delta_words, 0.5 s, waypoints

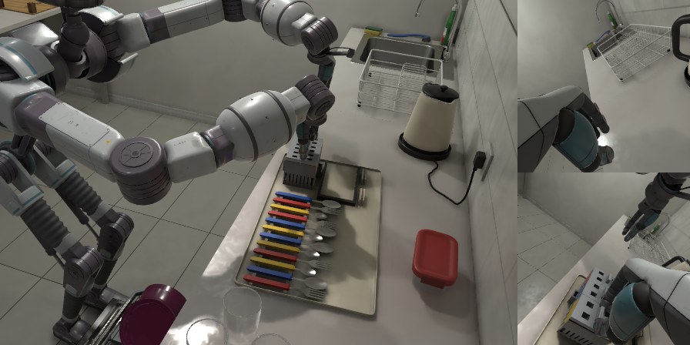R 182 682 1147, 3 100 1, 29 -1 96, 9, tips 21 36 153, 24 75 155, 8 56 79. L 254 621 1427, 0 100 0, -27 0 -96, 25, tips 21 -36 153, 30 -81 155, 5 -81 155. Base. Camera 1699, 4 56 83, 100 -7 0

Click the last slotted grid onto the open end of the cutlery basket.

R up 6 tipleft 1 close 9t501513497i502489497m500500502 L right 4 down 2 tipaway 0 close 1t500500500i500500500m500500500 B500500500
